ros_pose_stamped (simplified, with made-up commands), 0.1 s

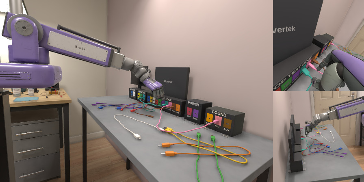R 687 -10 89, 34 10 -93, 42 -91 5, 5, tips 15 32 122, 15 70 123, 7 34 76, -8 29 70, -17 30 61. Base. Camera 262 -756 248, 35 93 -14, 94 -34 5
pose: {position: {x: 0.6875, y: -0.0103, z: 0.0889}, orientation: {x: -0.960, y: -0.216, z: -0.180, w: 0.014}}
gripper: {position: 0.0049}
thumb: {thumb_x: 0.0154, thumb_y: 0.0320, thumb_z: 0.1215}
index: {index_x: 0.0148, index_y: 0.0699, index_z: 0.1228}
middle: {middle_x: 0.0070, middle_y: 0.0340, middle_z: 0.0756}
ring: {ring_x: -0.0082, ring_y: 0.0292, ring_z: 0.0700}
little: {little_x: -0.0175, little_y: 0.0303, little_z: 0.0613}
base: {forward: 0.0000, left: 0.0000, turn_left: 0.000}

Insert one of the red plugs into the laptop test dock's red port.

pose: {position: {x: 0.6829, y: -0.0074, z: 0.0902}, orientation: {x: -0.930, y: -0.323, z: -0.173, w: 0.038}}
gripper: {position: 0.0058}
thumb: {thumb_x: 0.0146, thumb_y: 0.0309, thumb_z: 0.1216}
index: {index_x: 0.0158, index_y: 0.0659, index_z: 0.1228}
middle: {middle_x: 0.0061, middle_y: 0.0367, middle_z: 0.0870}
ring: {ring_x: -0.0086, ring_y: 0.0314, ring_z: 0.0777}
little: {little_x: -0.0182, little_y: 0.0320, little_z: 0.0704}
base: {forward: 0.0001, left: 0.0001, turn_left: 0.000}
